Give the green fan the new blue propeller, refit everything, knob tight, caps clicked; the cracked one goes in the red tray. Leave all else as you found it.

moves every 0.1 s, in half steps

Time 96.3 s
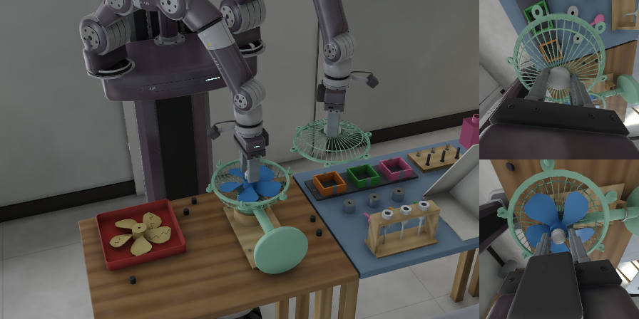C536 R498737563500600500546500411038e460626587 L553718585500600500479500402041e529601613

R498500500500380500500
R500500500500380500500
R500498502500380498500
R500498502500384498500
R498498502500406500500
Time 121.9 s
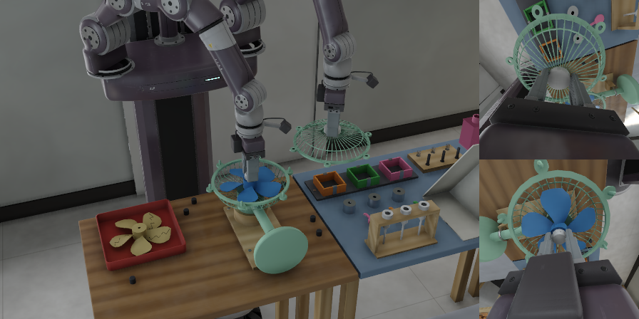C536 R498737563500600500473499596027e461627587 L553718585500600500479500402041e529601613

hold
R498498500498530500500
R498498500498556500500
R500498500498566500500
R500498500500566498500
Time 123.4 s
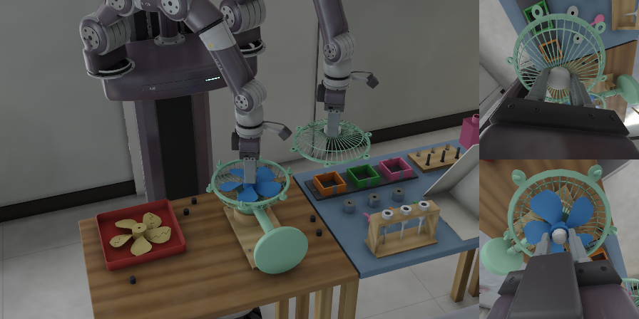C536 R499738563500600500498500600038e461627587 L553718585500600500479500402041e529601613

R496498504500390500500
R496498504500388500500
R496498502502388500500
R496498502502386500500
R496498500500386498500
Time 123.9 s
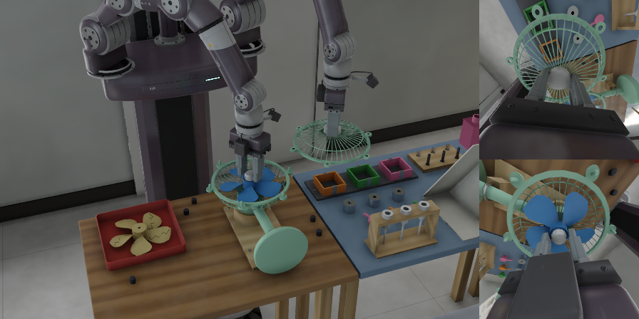C536 R498737564500600500413500549038e461627588 L553718585500600500479500402041e529601613

R496498502500392498500
R496498502500414500500
R496500502500440500500
R498500502500468500500
hold
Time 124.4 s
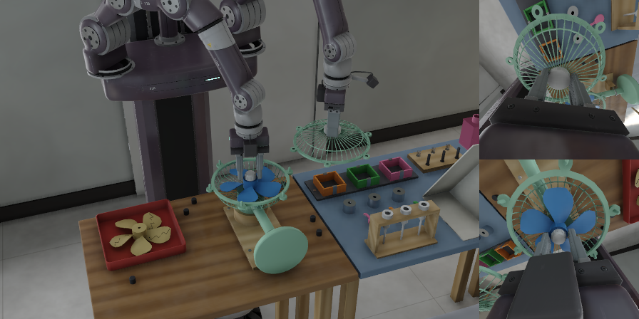C536 R498738564500600500400500493038e460626588 L553718585500600500479500402041e529601613

hold
R498498500500500500500
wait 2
R498498502500518500462
R498498502500538500500
R498498502500564500500
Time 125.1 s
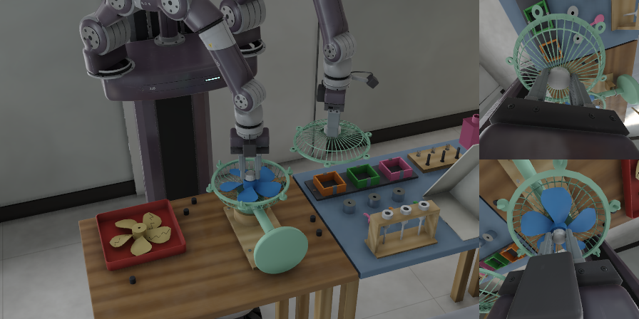C536 R498738564500600500400500505027e461627588 L553718585500600500479500402041e529601613

R498498500500582500500
R498498500500574500500
R498498500500560500500
R498496502498556500500
R498496502498562500500
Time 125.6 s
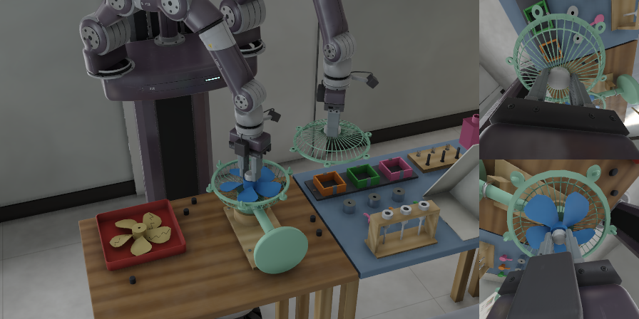C536 R498738563500600500421500561026e461627588 L553718585500600500479500402041e529601613

R498498502500568500500
R498498500500570500500
R498498500500570500500
R498498500500566500500
R498498500500544500500
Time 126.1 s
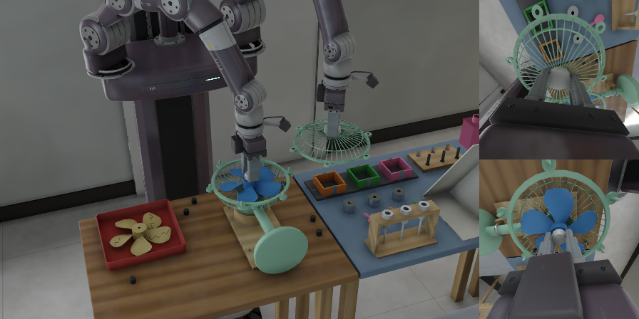C536 R499737563500600500463500593027e461627587 L553718585500600500479500402041e529601613

hold
hold
hold
R500498500498528500500
R500498500498556500500
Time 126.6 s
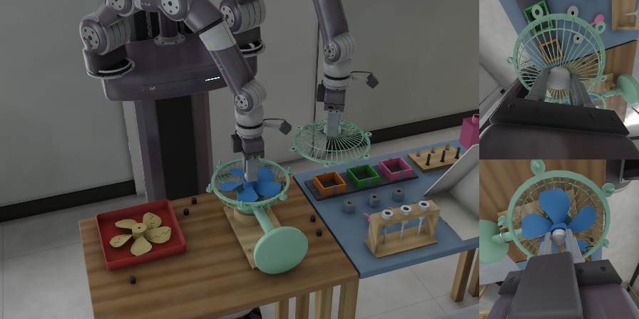C536 R499737563500600500482500598026e461627587 L553718585500600500479500402041e529601613

R498498500498568498500
R498498500500566498500
R498498500500554500500
R498498500500538500500
R498498500500522500500
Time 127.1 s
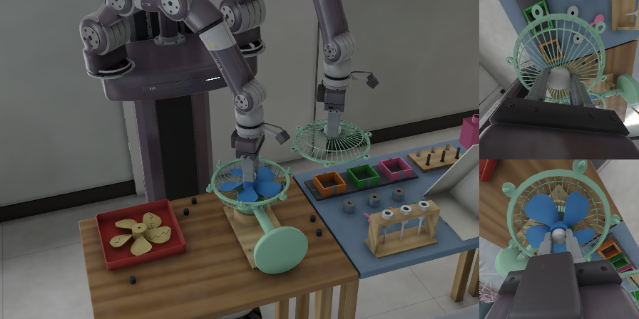C536 R499737563500600500530500595027e461627587 L553718585500600500479500402041e529601613

hold
hold
R498498500498502500511
hold
hold
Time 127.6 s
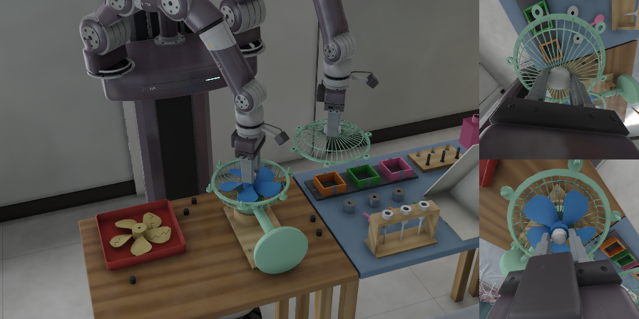C536 R499737563500600500534500594038e461627587 L553718585500600500479500402041e529601613

R496498502500500500500
R496494502 L496496500
R498478502 L484498496
R498458502500494500500 L470500491
R490436504500460500500 L456500485
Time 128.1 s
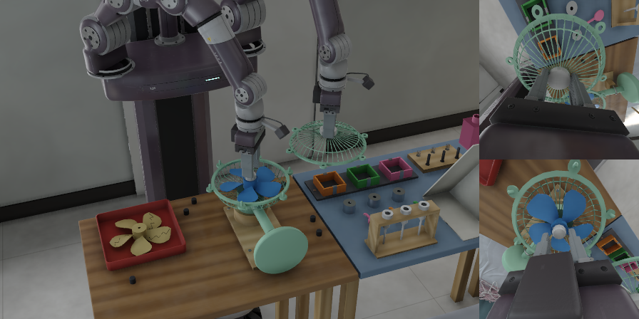C536 R499732563500600500530500595038e459624588 L549718584500600500479500402041e527601612

R478422510500422500500 L444500479
R458426517502400500500 L436502475
R438442527502394500500 L434502473
R423470533502394500500 L434502473
R417496537500396500500 L432504473
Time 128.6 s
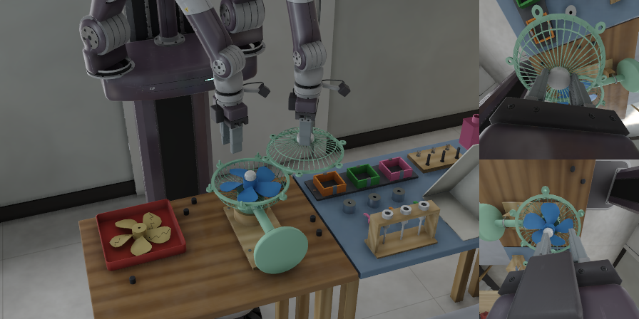C536 R485718569501600500444501583038e448608594 L533719577500600500479500402041e519601607

R417522537500394502500 L432504473500500500500
R421538535500394502500 L434504473
R429554531502396502500 L434504473
R435564529502396502500 L434506473
R446572525500396500500e506542486 L432506473e478506486
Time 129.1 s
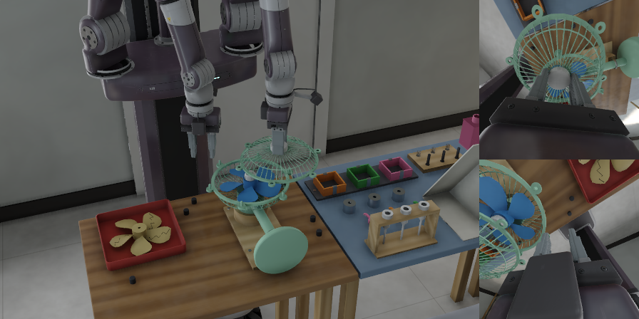C536 R468729577500600500401500511038e444609594 L517721571501600500479500402041e508602601

R456576521500396500500 L434506473e462508479
R464580515500396500500 L436506473
R470584513500394500500 L440506475
R478588510500394500500e514580482 L450508479e482506488
R486588508500398500500e498586498 L462508485e488506490
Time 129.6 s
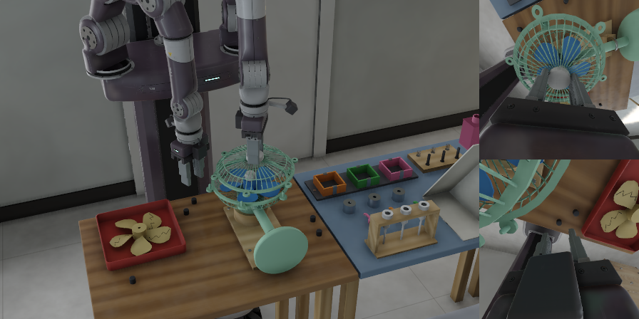C536 R459754581499600500441500419038e449626589 L501723563500600500479500402041e499604597

R492578506500412498500e488580506 L476508492e492506492
R494564506500432498500e492566504 L488508498e494506492
R498536502500460498500e496538500 Le498504492
R500512500 L500502500
hold
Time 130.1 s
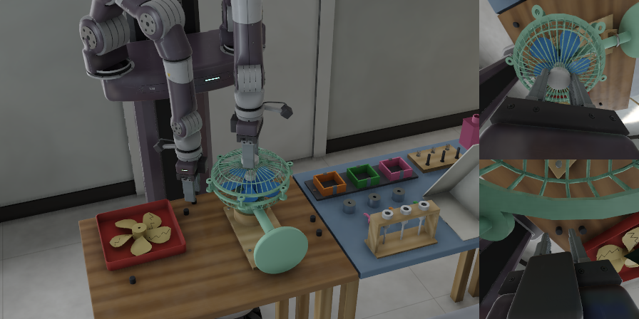C536 R458766581500600500479500402038e447640589 L499725563500600500479500402041e497606594

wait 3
R500498502
hold
hold
R500498502 L498500502
L498502502
L500506502
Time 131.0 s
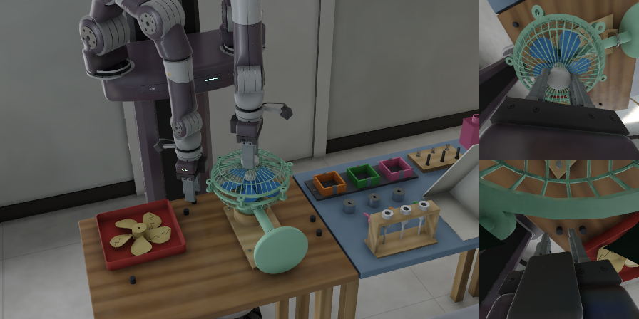C536 R458765581500600500479500402038e448639589 L498725562500600500479500402041e497606594

L500508502
L500508502
L498508502
L498508504
L500508502
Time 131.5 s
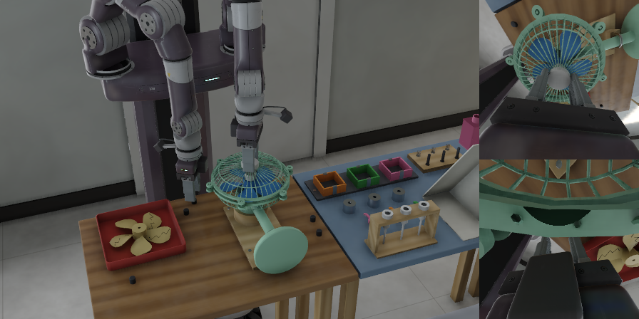C536 R458765581500600500479500402038e448639589 L498728563500600500479500402041e497608593

L500508502
L500508502
L500506502
L500504502
L500500502500502498500
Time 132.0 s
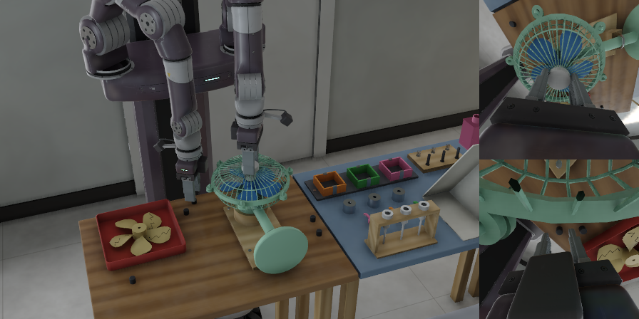C536 R458765581500600500479500402038e448639589 L498730562500600500479500402041e497610591

hold
hold
L500500502500502500510
hold
hold
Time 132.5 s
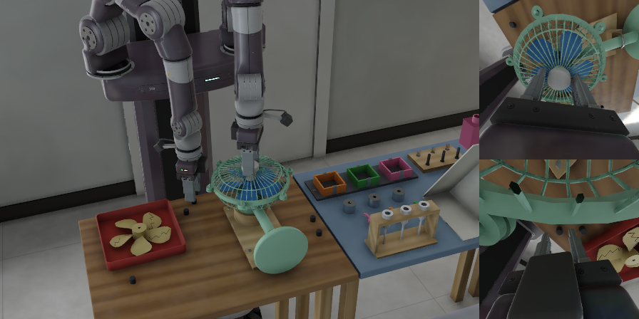C536 R458765581500600500479500402038e448639589 L499730563500600500478500402051e497610591

hold
L498496502
L500482502
L506468498
L532468487500508500500
L564480475500518500500
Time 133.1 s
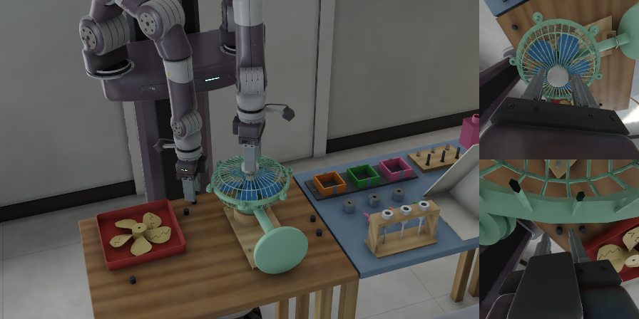C536 R458765581500600500479500402038e448639589 L501725561500600500476500403051e499607594

L593496462500524500500
L611510454500528500500
L615530454500532500500
L609550458500532498500
L593576464498532498500
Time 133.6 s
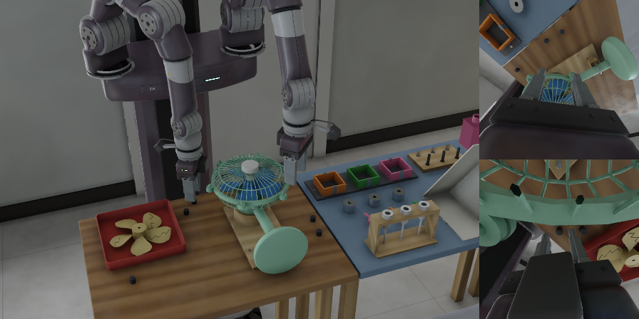C536 R458765581500600500479500402038e447639589 L529730550499600501452500412051e516618588

L577598469498532498500
L554616479498532498500
L534620487498530498500
L516606496498524498500
L504580500496518498500
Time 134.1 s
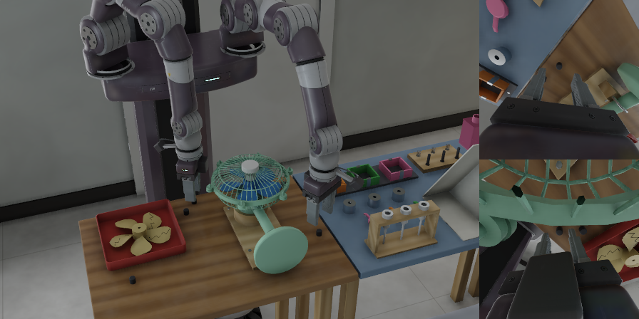C536 R458765581500600500479500402038e448639589 L542759544500600501431501428051e526645581

L500544500496510498500
L498516500
hold
hold
L498498502500500500500
hold
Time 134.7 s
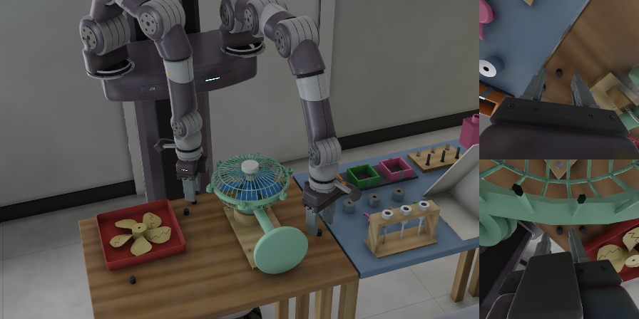C536 R458765581500600500479500402038e448639589 L542764544500600500428500431051e526650580

R500502502 L498500502500500500482
R500514502e500516502 L498512502e500506500
R500524500 L498524502
R500526500e500530502 L498528502e500522498
R498522500e500524502 L498522500
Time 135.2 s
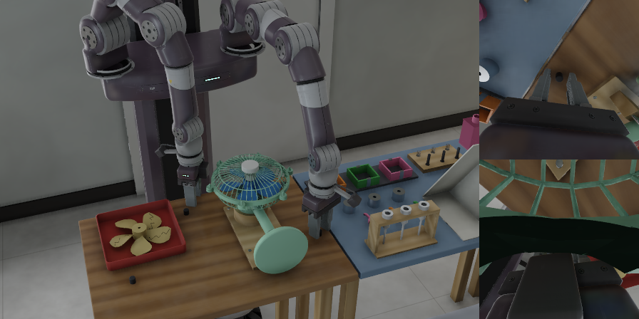C536 R459770581500600500479500402038e448644590 L542769544500600500428500431033e526654579

R498512502 L498512502
hold
hold
hold
R498498500500500500462 L498498500500500500466
hold
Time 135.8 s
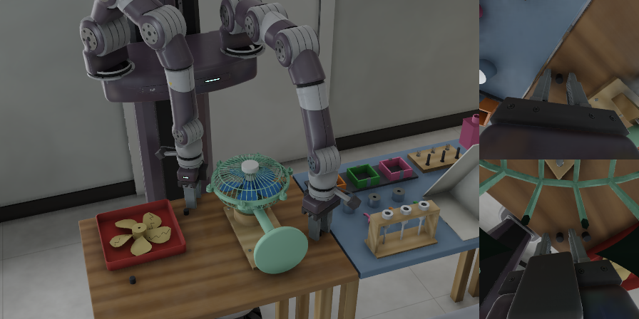C536 R459771581500600500479500402036e448646590 L542771544500600500428500431018e526655579

hold
hold
hold
hold
R500474502498506500500 L498472502
R500446502498512500500 L496446500500498500500
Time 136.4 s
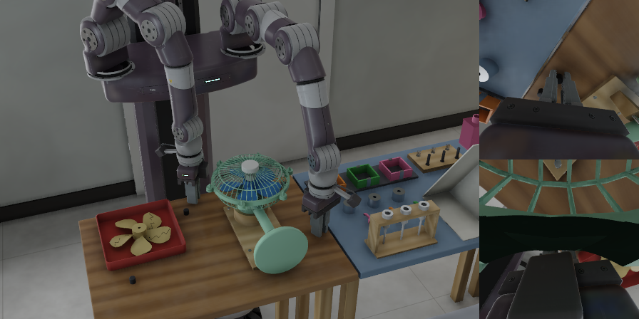C536 R459770581500600500477500403014e447644590 L542769544500600500428500431013e526654579

R504418502500522502500 L492416500500496500500
R510400502500530502500 L484400502500496500500
R520390502500534500500 L472392501502496500500
R530392503502534500500 L460396501502496500500
R548402503502536502500 L444406501502494500500
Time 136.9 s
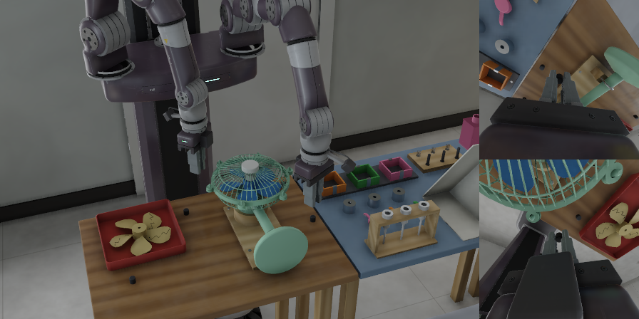C536 R464742581500600499451500413014e442622597 L535742544501600499430500428013e521632583

R560416503502534502500 L428418501
R564444503500528500500 L422444501502496502500
R560472503500522500500 L426468501500496502500
R540500503500516500500 L448494501
R518514502 L472508501
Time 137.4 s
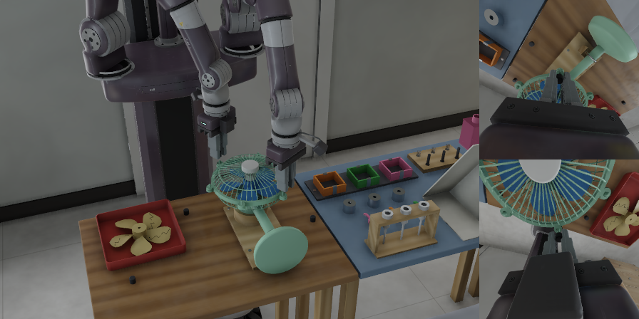C536 R478733582499600500433499425014e445617601 L519733544500600500433500426013e510620586

R504512502500504498500 L490510502
L496502502
hold
hold
R498506500 L500504500
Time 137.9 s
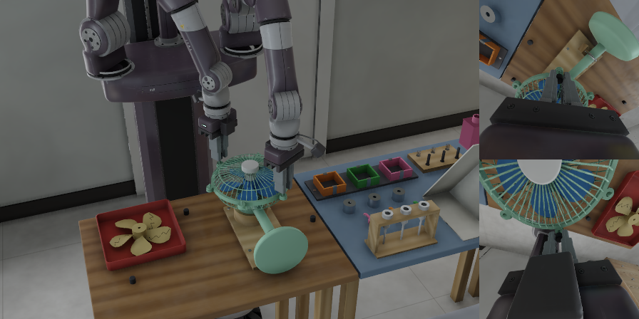C536 R478734582500600500433500426014e445618601 L518733544500600500433500426013e509621585

R498512500 L500512500
R498516500 L500516502
R500514502 L498516502500498498500
R498514502 L498514502
R498514502 L498512502500500500500
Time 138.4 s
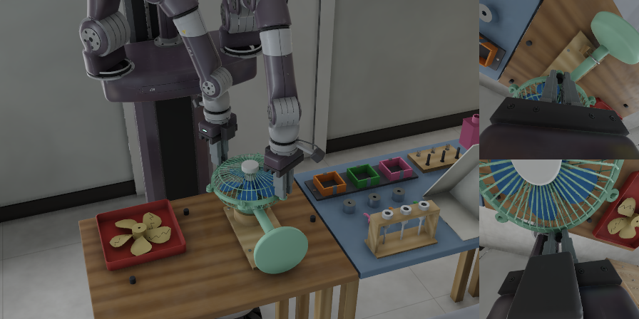C536 R478738581500600499433500426014e447621600 L518737544501600500433500425013e509623584

R498518502 L500518502
R498524502 L500526502
hold
R500520502 L500524502
R500508502 L498510502
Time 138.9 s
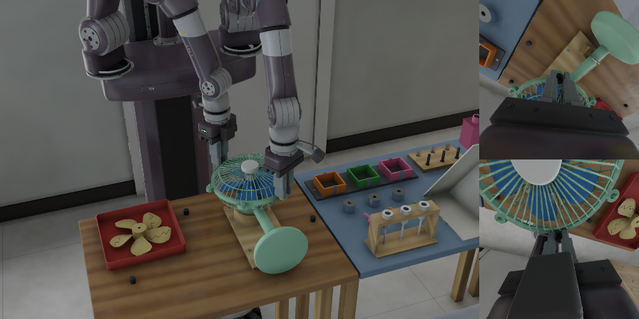C536 R478738581500600499433499426014e447621599 L518737544500600499433500426013e510624583

R500498502 L498496502
R500494502 L498494502
hold
hold
R498498504
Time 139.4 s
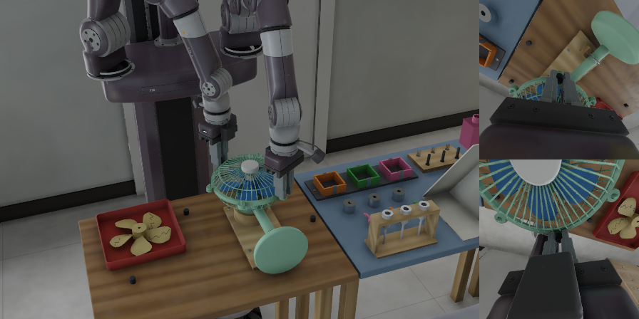C536 R478738581500600500433500426014e447621600 L518737544500600500433500426013e509624584

hold
hold
hold
R498498502
hold
hold
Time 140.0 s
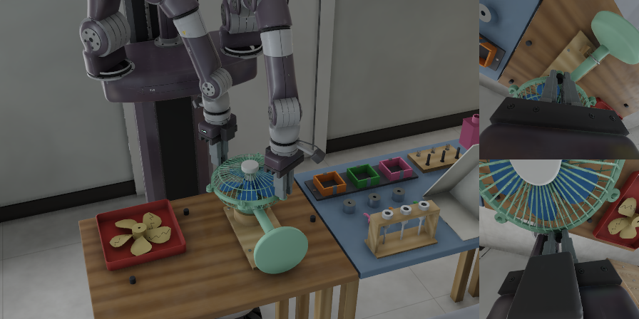C536 R478738581500600500433500426014e447621600 L518737544500600500433500426013e509624584

hold
R498498502500500500520 L498494502500500500520
hold
hold
R498488502500498500500 L500490502
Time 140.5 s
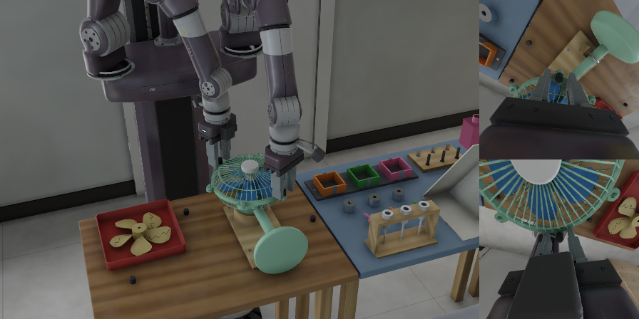C536 R478738582500600500433500426034e447621600 L518737544500600500433500426033e509623584

R498470500500496500500 L500472500
R484464494500486500500 L512464510500494500500
R464468483500472500500 L528470525500486500500
R441492471500458500500 L549492537500478500500
R423518461500444500500 L565518545502472500500
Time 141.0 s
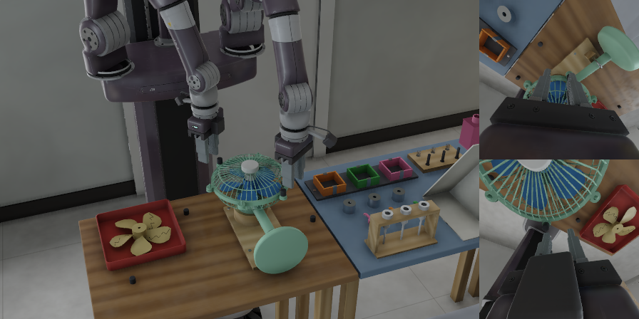C536 R469733577500600500453500412034e441615599 L526732550500600499442499418033e513618588

R419550459500434502500 L567550547502468500500
R427580465500430502500 L559578543500464498500
R444602475500428500500 L545600533500464498500
R462612483500426500500 L530612523500464498500
R478602492498438500500 L514600514500468498500
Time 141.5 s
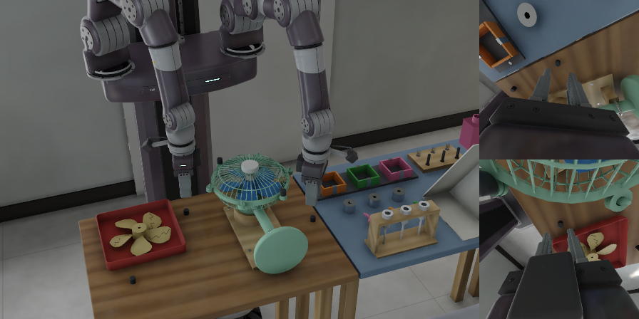C536 R455756569500600501515501401034e440630586 L539755558500600501471501404033e526633585

R488580498498454500500 L506578508500476498500
R494548502498472500500 L500548504498488498500
R496522502 L498520502498496498500
hold
hold
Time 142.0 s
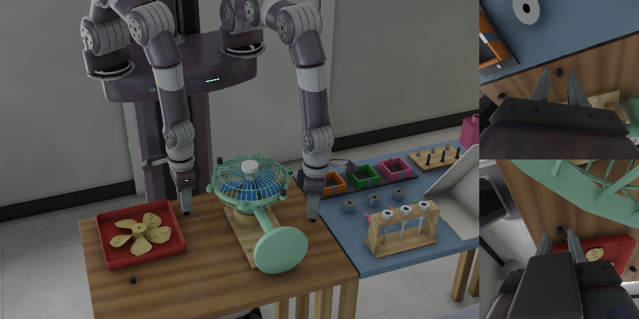C536 R454765569499600500531500405034e442640582 L540764558500600500479500402033e528643583

hold
R500512500 L498512500
R498526500 L498526502
R498528502500500498500 L498528502
R498522502 L498522502
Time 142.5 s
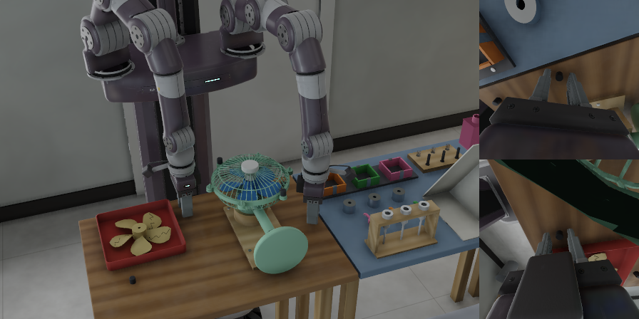C536 R454770569500600500531500405034e443644581 L539769558500600500479500402033e528647582

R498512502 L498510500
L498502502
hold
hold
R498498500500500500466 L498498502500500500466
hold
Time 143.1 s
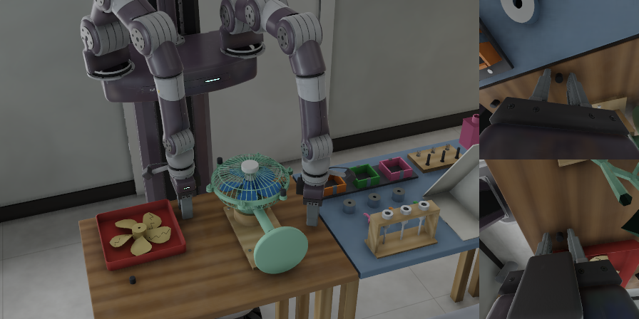C536 R454771569500600500531500405028e443646581 L539770558500600500479500402021e528648582

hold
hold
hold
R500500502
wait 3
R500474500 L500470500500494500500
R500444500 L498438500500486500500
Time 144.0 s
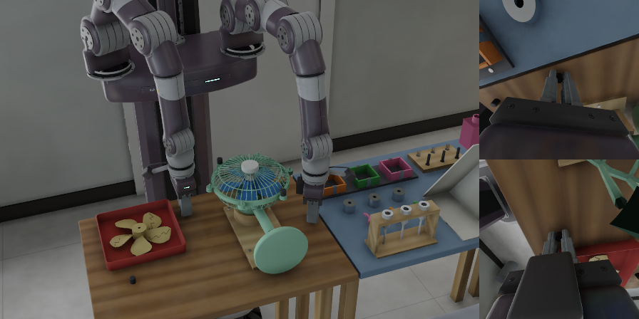C536 R454771569500600500531500405014e443644581 L539770558500600500479500402013e528647582

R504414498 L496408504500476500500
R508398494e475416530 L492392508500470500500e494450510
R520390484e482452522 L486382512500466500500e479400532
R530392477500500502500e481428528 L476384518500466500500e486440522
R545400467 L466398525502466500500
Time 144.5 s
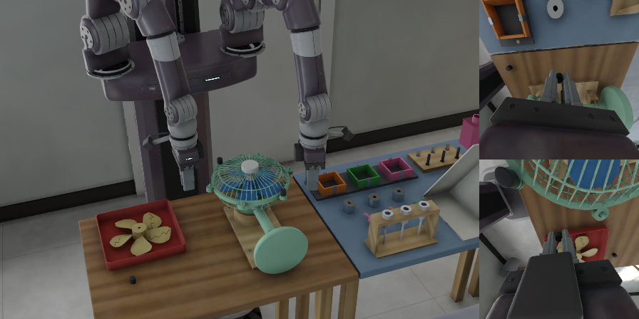C536 R458744566500600500531500405014e437624588 L537741560500600499507499400013e523622589

R557416459 L455420537502468502500
R561444453 L447452541500474500500
R557472457 L447484543502478500500
R537500471 L461508531502484502500
R516514486 L476516520500490502500
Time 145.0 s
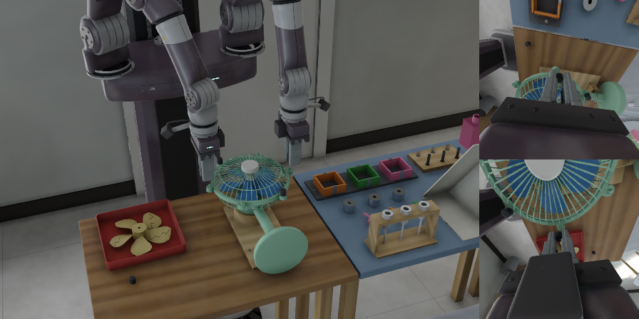C536 R472732555499600500531500405014e441621587 L525731570500600500529500404013e515610596

R504512498 L488512510
hold
hold
hold
R498506500 L500506500
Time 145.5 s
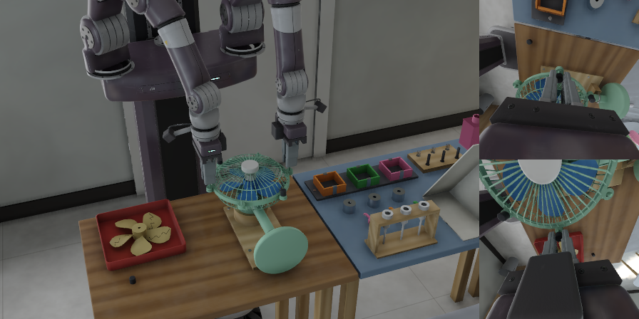C536 R472734555500600500531500405014e442622586 L524733571500600500531500405013e515611595

R498514500 L500514500
R498516500 L500516502
R498514500 L498514502
R498514502 L498514502
R498514502 L498514502
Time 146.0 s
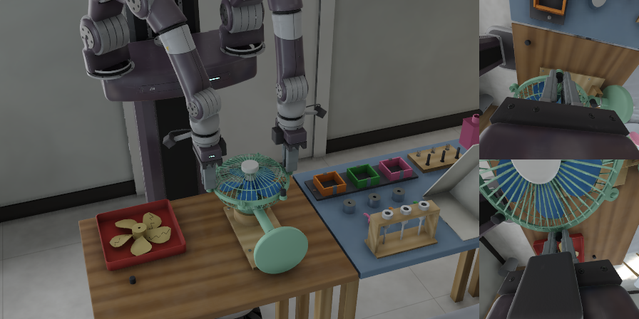C536 R472737555500600500531500405014e443624585 L524737571500600500531500405013e516614593

R498518502 L498516502
R498524502 L498522502502500500500
R498524502 L498522502
R498520500
R498508500 L500506502
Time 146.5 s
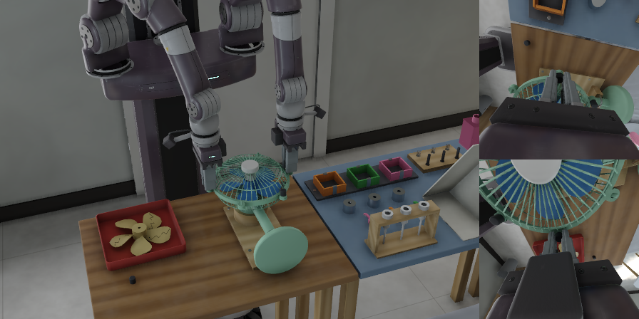C536 R472738555500600499531499405014e443625584 L524737571501600499531499405014e516615592

R498496500 L500496502
R498494500 L500492502
hold
hold
R498496504500500500500 L498496504
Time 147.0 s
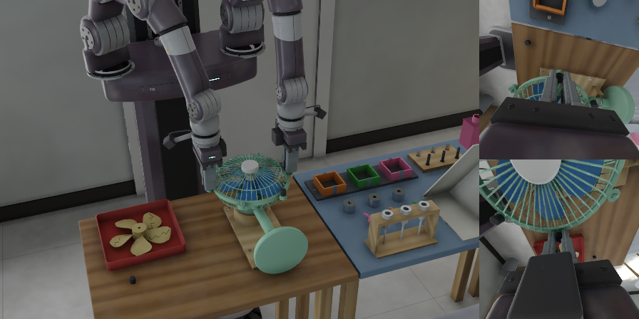C536 R472738555500600500531500405014e443625585 L524737571500600500531500405013e516615593

hold
hold
hold
R498498502 L498498502
hold
